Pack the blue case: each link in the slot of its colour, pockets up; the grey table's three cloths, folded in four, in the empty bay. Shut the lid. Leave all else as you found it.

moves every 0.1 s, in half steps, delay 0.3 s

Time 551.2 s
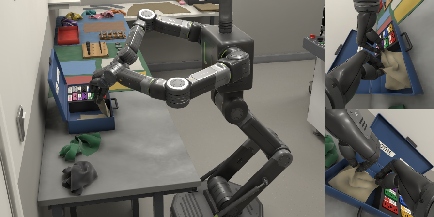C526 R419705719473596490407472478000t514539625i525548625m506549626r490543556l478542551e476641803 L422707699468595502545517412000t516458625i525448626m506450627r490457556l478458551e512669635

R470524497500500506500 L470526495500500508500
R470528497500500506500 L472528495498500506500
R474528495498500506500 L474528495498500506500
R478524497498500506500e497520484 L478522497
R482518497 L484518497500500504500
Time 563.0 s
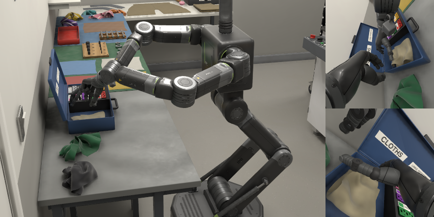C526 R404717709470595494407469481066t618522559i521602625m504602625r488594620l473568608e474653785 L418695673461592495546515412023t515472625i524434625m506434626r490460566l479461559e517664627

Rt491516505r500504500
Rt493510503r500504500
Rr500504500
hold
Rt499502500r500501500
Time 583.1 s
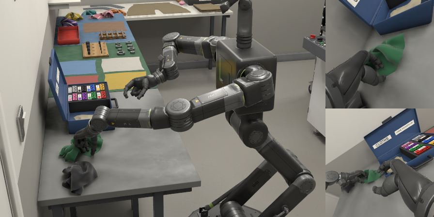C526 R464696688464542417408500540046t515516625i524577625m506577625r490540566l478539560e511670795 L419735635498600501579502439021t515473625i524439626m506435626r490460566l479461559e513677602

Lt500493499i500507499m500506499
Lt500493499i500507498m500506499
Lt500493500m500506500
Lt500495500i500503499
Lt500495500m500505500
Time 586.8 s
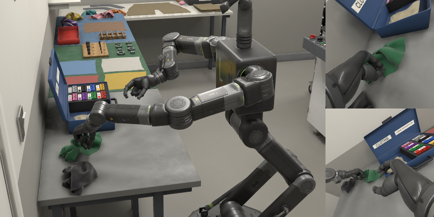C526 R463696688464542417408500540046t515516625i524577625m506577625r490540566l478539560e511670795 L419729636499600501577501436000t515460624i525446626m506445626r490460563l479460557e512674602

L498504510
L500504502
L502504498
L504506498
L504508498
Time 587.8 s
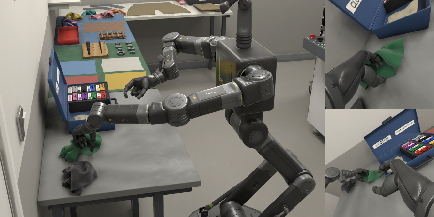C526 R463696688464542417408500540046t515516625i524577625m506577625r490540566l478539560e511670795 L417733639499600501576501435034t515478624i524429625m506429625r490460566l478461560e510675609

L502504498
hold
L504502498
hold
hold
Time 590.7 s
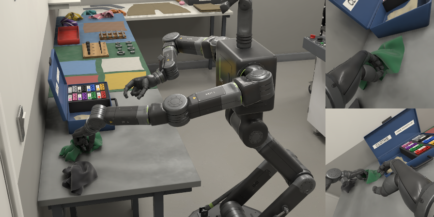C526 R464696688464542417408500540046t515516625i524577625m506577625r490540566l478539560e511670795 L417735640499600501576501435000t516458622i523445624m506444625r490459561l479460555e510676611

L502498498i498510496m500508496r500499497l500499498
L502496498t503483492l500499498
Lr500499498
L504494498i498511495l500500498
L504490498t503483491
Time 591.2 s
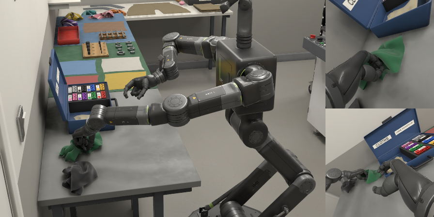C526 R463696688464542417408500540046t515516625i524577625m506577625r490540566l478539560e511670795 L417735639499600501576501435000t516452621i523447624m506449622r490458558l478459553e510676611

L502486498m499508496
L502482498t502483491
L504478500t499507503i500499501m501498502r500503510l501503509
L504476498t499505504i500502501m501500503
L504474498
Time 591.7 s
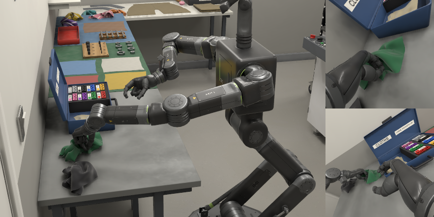C526 R463696688464542417408500540046t515516625i524577625m506577625r490540566l478539560e511670795 L417733639499600501576501435000t516452621i524447624m505449623r490457556l478458551e510676610

L502476498t499500502i500505500m500503501
L502480500t499500499i499502499m500501499e498484496
Lt500497499i499503499m500502499r500499498l500499499
Lt499498499m500501499
Lt500496499i499504499m500502499r500500498l500499498
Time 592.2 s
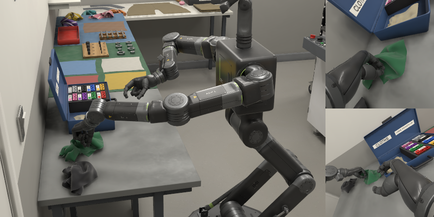C526 R463696688464542417408500540046t515516625i524577625m506577625r490540566l478539560e511670795 L417728639499600501576501435000t516456625i525448626m506450626r490460566l479461560e510674607

Lr500500497l500500498
Ll500500498
Lt499497499i499503499
hold
hold
hold
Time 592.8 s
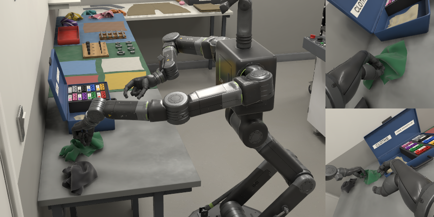C526 R463696688464542417408500540046t515516625i524577625m506577625r490540566l478539560e511670795 L417728639499600501576501435000t516456624i524448626m506450625r490460562l478460557e510672607

Lr500500501
hold
Lt500498499m500501499
hold
hold
Lt500497499r500500499
Lr500499499l501500499
hold
Lr500499499
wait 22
Lm499501500
hold
hold
Lm500501499
hold
hold
Lt500498498
Lt500499499i500501499m500500499
L504498496500504500500t499507500i501494501m500493501r500501501l500500501
L506500492500506500500t499517501i501485501m501483501r499500502l500500502
L509502488502510502500t499522500i500485500m501480501r499500503l500501503
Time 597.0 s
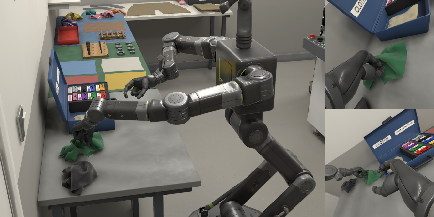C526 R463696688464542417408500540046t515516625i524577625m506577625r490540566l478539560e511670795 L417728639499600501576501435000t516456624i524448626m505450625r490459561l479460556e510672607

L509502486502512502500t500516500i499487499r500500502
L509502484502514500500i499492499r500500502l500500502
L511502486500514500500
L509502488500512500500r500500501
L506502492500508500500t500500501r500501501
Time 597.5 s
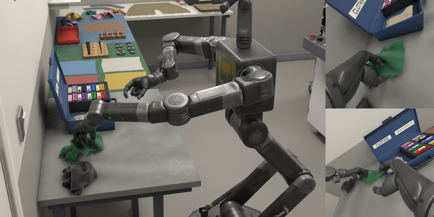C526 R463696688464542417408500540046t515516625i524577625m506577625r490540566l478539560e511670795 L418728637498600502571502429031t515477624i524432626m506429626r490459564l479461558e511673606

L504506496i500501500m500501500
L504510496500502500500
L504514498
L504514498
L504512500
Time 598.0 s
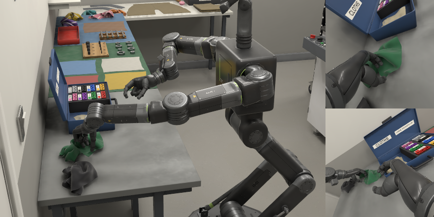C526 R463696688464542417408500540046t515516625i524577625m506577625r490540566l478539560e511670795 L419730636499600502565502424034t515478625i524429625m506429626r490460566l479461559e510673608

L502510498
L502508498
L504506498
L504504500
L504502498
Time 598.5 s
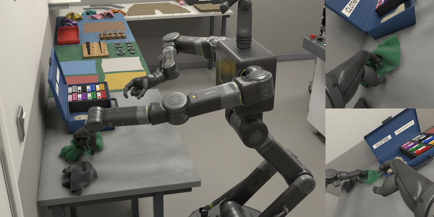C526 R463696688464542417408500540046t515516625i524577625m506577625r490540566l478539560e511670795 L419734636499600502565502424033t515478625i524429625m506429626r490460566l479461559e510675611

hold
hold
Lt500497500i500502500m500503500
Lt500494500i500505500m500506500
Li500505500
Lt500493500i500506500m500506500
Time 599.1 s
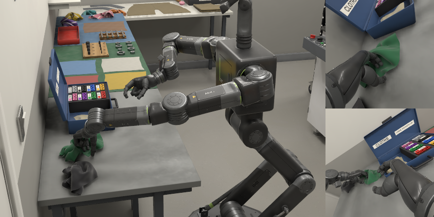C526 R464696688464542417408500540046t515516625i524577625m506577625r490540566l478539560e511670795 L420735636499600502565502424033t515478625i524429625m506429626r490460566l479461559e510675612

Lt500494500i500506500m500506500
L502500500t500494500i500506500m500506500
Lt500493500i500506500m500506500
Lt500493499i500506499m500506499
Lt500492499i500506499m500506499
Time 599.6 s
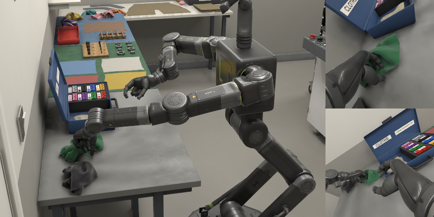C526 R464696688464542417408500540046t515516625i524577625m506577625r490540566l478539560e511670795 L420735635499600502565502424019t515472625i524437626m506437626r490460566l479461559e510675612

Lt500493499i500505500m500506500
Li500504501m500505500
Lt500495500i499504500m500505500
Lt500495500i499506499m500505500
Lt500494500i500506499
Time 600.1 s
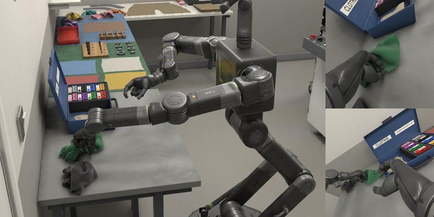C526 R463696688464542417408500540046t515516625i524577625m506577625r490540566l478539560e511670795 L420735635499600502565502424002t515463624i524446625m506447625r490460566l479461559e510675612

Lt501493499i499504499m500503499
Lt502479492i497510496m499510494r500500498l500500499
Lt503466484i494516493m498516490r500500497l501500497
Lt505460479i493519491m497518488
Lr500500497
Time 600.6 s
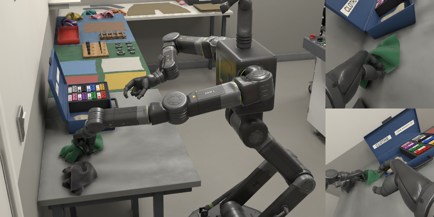C526 R464696688464542417408500540046t515516625i524577625m506577625r490540566l478539560e511670795 L419734636499600502565502424000t515462626i525449626m506450627r490460566l479461559e510675612

Li494513493m498515490r500500497l501500498
Ll500500498
Lr500500497l500500498
Li495516492l500500498
Lt506465481m498516490r500499497l500499498
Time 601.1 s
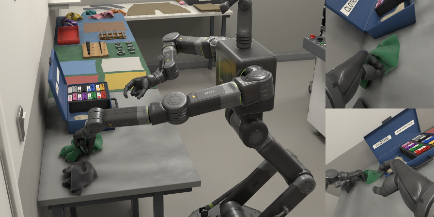C526 R463696688464542417408500540046t515516625i524577625m506577625r490540566l478539560e511670795 L419735636499600502565502424000t514457625i525453625m506454624r490460562l479461556e510675612

Ll500499498
Li495517492r500499498l500499498
Lr500499498
Ll500499499
Lr500499499
Lr499498499
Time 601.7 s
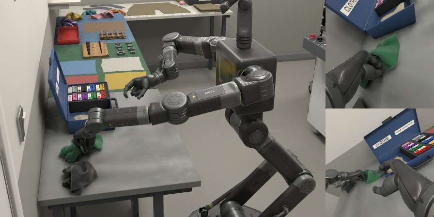C526 R463696688464542417408500540046t515516625i524577625m506577625r490540566l478539560e511670795 L420735636499600502565502424000t515456624i524451625m506453625r490459557l478459552e510675612

hold
L504496498
L504490498
L504482498
L502474498
L502470498
L504474500
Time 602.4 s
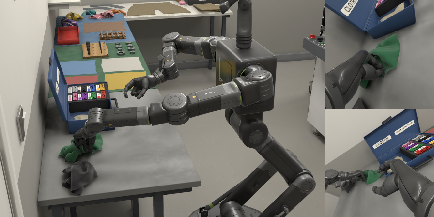C526 R463696688464542417408500540046t515516625i524577625m506577625r490540566l478539560e511670795 L420734636499600502565502424000t515455624i524452625m506454625r490457556l478459551e510675611

L504482500
L502490498
L502494498
hold
hold
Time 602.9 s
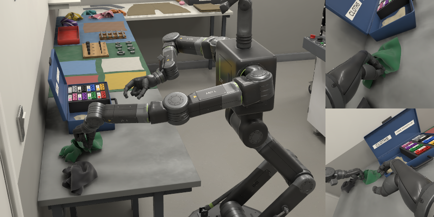C526 R463696688464542417408500540046t515516625i524577625m506577625r490540566l478539560e511670795 L420729636499600502565502424000t515455624i524452625m506454625r490457556l478459551e510673608

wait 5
L506490498
L508482498
L510470494
L512462495
L512456495
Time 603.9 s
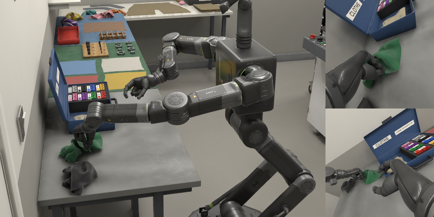C526 R463696688464542417408500540046t515516625i524577625m506577625r490540566l478539560e511670795 L420728636499600502565502424000t515455624i524452625m506454625r490457556l478459551e510673607

L512456497
L512462497e505480476
L510474496
L506484498
hold
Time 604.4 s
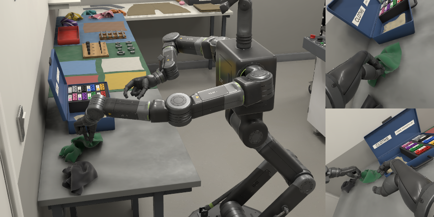C526 R463696688464542417408500540046t515516625i524577625m506577625r490540566l478539560e511670795 L422719635498600502565502424000t515455624i524452625m506454625r490457556l478459551e512670600

hold
L504498498
L504498498
hold
hold
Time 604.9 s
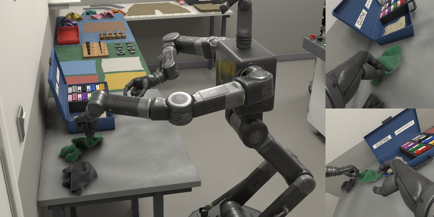C526 R463696688464542417408500540046t515516625i524577625m506577625r490540566l478539560e511670795 L423716635499600502565502424000t515455624i524452625m506454625r490457556l478459551e512668597

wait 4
L506486498502498502500
L510474498504496504500
L518456497506494506500
L522444495508492506500
L526434493508490506500
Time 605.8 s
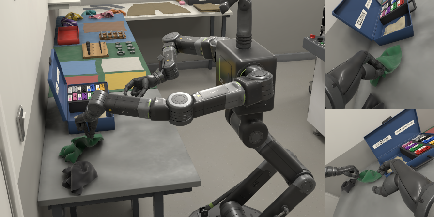C526 R463696688464542417408500540046t515516625i524577625m506577625r490540566l478539560e511670795 L423716635498600502565503424000t515455624i524452625m506454625r490457556l478459551e513668596

L526430495508490508500
L526428495510490508500e526472453
L528428495510490508500
L528428495510490508500
L530430497510492508500
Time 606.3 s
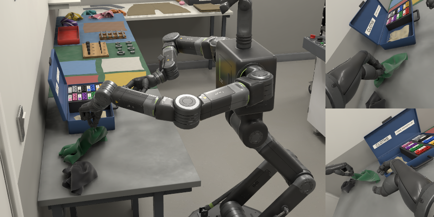C526 R464696688464542417408500540046t515516625i524577625m506577625r490540566l478539560e511670795 L428702634492599507570511429000t515455624i524452625m506454625r490457556l478459551e519665584

L530430497510492510500
L534432498510490510500
L536432496509490512500
L538432496511492513500e534478464
L538434498511492513500
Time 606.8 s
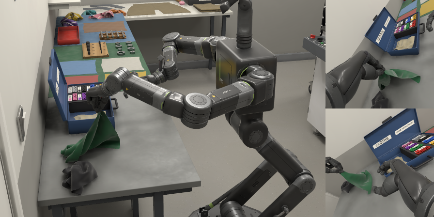C526 R463696688464542417408500540046t515516625i524577625m506577625r490540566l478539560e511670795 L434684634483597514574522437000t515455624i524452625m506454625r490457556l478459551e526659574

L538434498509490512500
L536434498509490512500
L538434498511492513500
L538434498511492515500
L538434498509492514500
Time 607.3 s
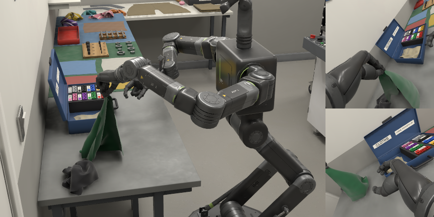C526 R464696688464542417408500540046t515516625i524577625m506577625r490540566l478539560e511670795 L443667634470593520576536446000t515455624i524452625m506454625r490457556l478459551e534654565

L540434498509490514500
L540434500509490514500e529482481
L542436500509492516500e531484481
L542438500509492516500e529484483
L542438500509492516500
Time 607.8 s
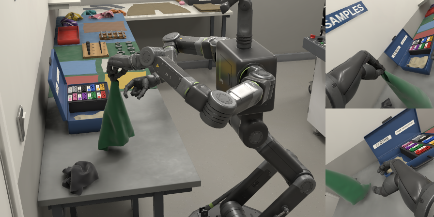C526 R463696688464542417408500540046t515516625i524577625m506577625r490540566l478539560e511670795 L451651633457587525575550456000t515455624i524452625m506454625r490457556l478459551e542650559

L542438500509492516500
L540440502509492516500
L538444500507492514500
L530456501506494510500
L520470501504496506500
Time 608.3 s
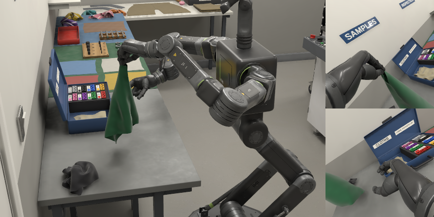C526 R464696688464542417408500540046t515516625i524577625m506577625r490540566l478539560e511670795 L461635634443577528569563466000t515455624i524451625m506454625r490457556l478459551e549647555

L510486500502498504500
L504494500
L502498500
hold
hold
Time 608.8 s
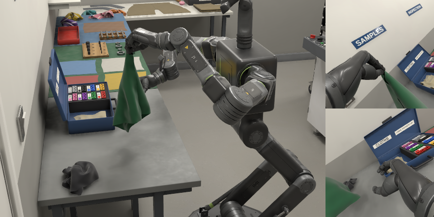C526 R464696688464542417408500540046t515516625i524577625m506577625r490540566l478539560e511670795 L467625634435571528565571472000t515455624i524451625m506454625r490457556l478459551e552645554

hold
hold
hold
hold
hold
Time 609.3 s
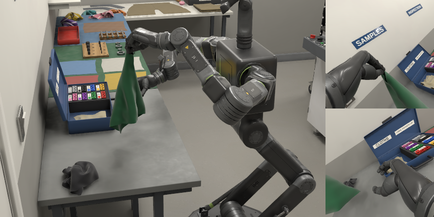C526 R464696688464542417408500540046t515516625i524577625m506577625r490540566l478539560e511670795 L467625634435571528565571472000t515455624i524451625m506454625r490457556l478459551e552645554

hold
hold
hold
hold
hold
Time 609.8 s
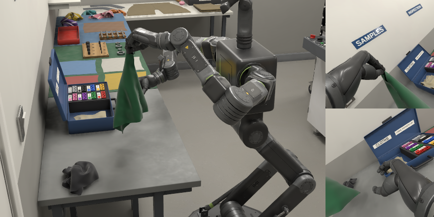C526 R464696688464542417408500540046t515516625i524577625m506577625r490540566l478539560e511670795 L467625634435571528565571472000t515455624i524451625m506454625r490457556l478459551e552645554

hold
hold
hold
hold
hold
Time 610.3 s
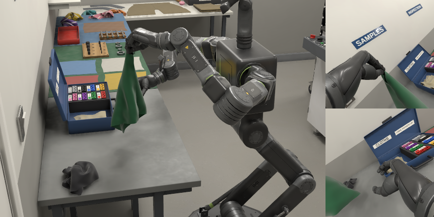C526 R464696688464542417408500540046t515516625i524577625m506577625r490540566l478539560e511670795 L467625634435571528565571472000t515455624i524451625m506454625r490457556l478459551e552645554

hold
hold
hold
hold
hold
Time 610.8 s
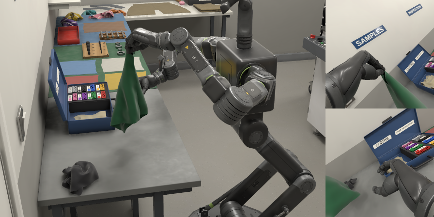C526 R464696688464542417408500540046t515516625i524577625m506577625r490540566l478539560e511670795 L467625634435571528565571472000t515455624i524451625m506454625r490457556l478459551e552645554

hold
hold
hold
hold
hold
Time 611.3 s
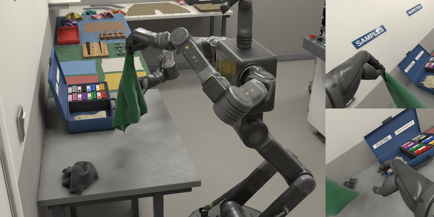C526 R464696688464542417408500540046t515516625i524577625m506577625r490540566l478539560e511670795 L467625634435571528565571472000t515455624i524451625m506454625r490457556l478459551e552645554

hold
hold
hold
L500498500500496500500
L500498500500492498500
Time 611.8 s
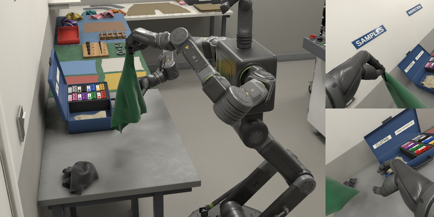C526 R464696688464542417408500540046t515516625i524577625m506577625r490540566l478539560e511670795 L467625634435571528565571472000t515455624i524451625m506454625r490457556l478459551e552645554

L500498498502488496500
L500500496502482494500
L500500496500478494500
L498498496500478494500
L498498496500478494500
L498500496502478494500
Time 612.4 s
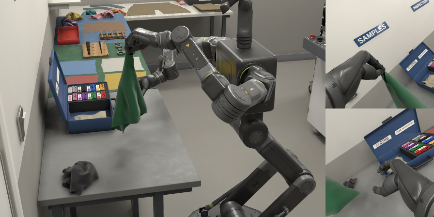C526 R464696688464542417408500540046t515516625i524577625m506577625r490540566l478539560e511670795 L466626633435572524569569478000t515455624i524452625m506454625r490457556l478459551e550644555

L498500494502478494500e487474517
L498498494500478494500
L500498494500478494500
L500500496500478494500
L498498494502476492500
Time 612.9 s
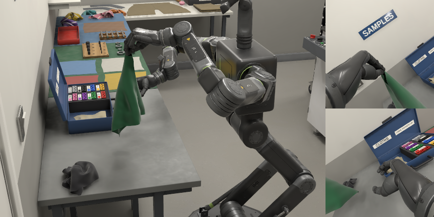C526 R464696688464542417408500540046t515516625i524577625m506577625r490540566l478539560e511670795 L466626632436575512575565493000t515455624i524452625m506454625r490457556l478459551e546639559

L496498494502478492500
L498498494500478494500
L498500494500478494500
L498498496500476494500
L498498494500476494500
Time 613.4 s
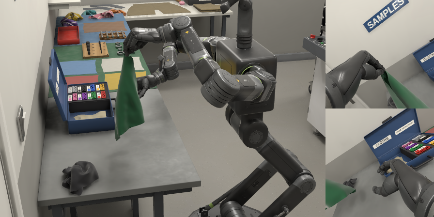C526 R464696688464542417408500540046t515516625i524577625m506577625r490540566l478539560e511670795 L465626630439579501579561509000t515455624i524452625m506454625r490457556l478459551e542634564

L498498494502478494500
L498500494502478492500
L498500494500478492500
L498498494500478494500
L496498494500478494500
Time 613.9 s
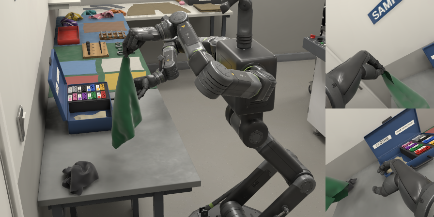C526 R464696688464542417408500540046t515516625i524577625m506577625r490540566l478539560e511670795 L464627628444582490579556526000t515454624i524452625m506454625r490457556l478459551e537629570

L496498494502478494500e489478528
L498500494502478494500e497468528
L498500492502476494500e503462526
L498498492500478494500e505460528
L498498494500478494500e505462528
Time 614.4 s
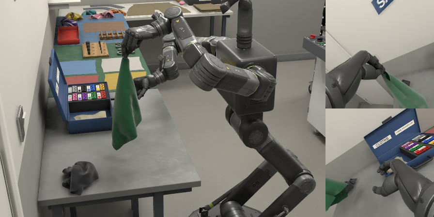C526 R463696688464542417408500540046t515516625i524577625m506577625r490540566l478539560e511670795 L463627626452586481575551541000t515454624i524452625m506454625r490457556l478459551e533625576

L498498494502478492500e505462530
L498498492502478492500e505464532
L498498492500478494500e507466532
L498500492500478494500e504468534
L498498492502478494500e507468532
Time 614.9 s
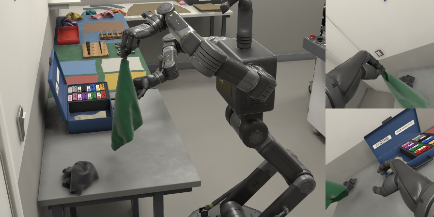C526 R464696688464542417408500540046t515516625i524577625m506577625r490540566l478539560e511670795 L462627624462589474568546557000t515454624i524452625m506454625r490457556l478459551e534615583

L498498492502480494500e507470530
L500498494500486496500e505478524
L500498496500492498500
hold
hold
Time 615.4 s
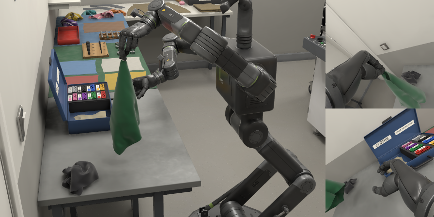C526 R463696688464542417408500540046t515516625i524577625m506577625r490540566l478539560e511670795 L461628623473591469559541569000t515454624i524452625m506454625r490457556l478459551e536607591

hold
hold
hold
hold
hold
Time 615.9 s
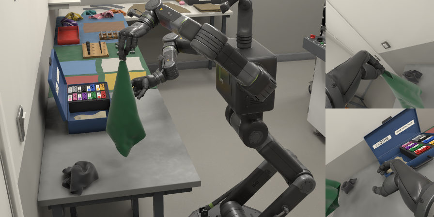C526 R463696688464542417408500540046t515516625i524577625m506577625r490540566l478539560e511670795 L461628622475591468557541572000t515454624i524452625m506453625r490457556l478459551e536606593

hold
hold
hold
hold
L504498496e506494500
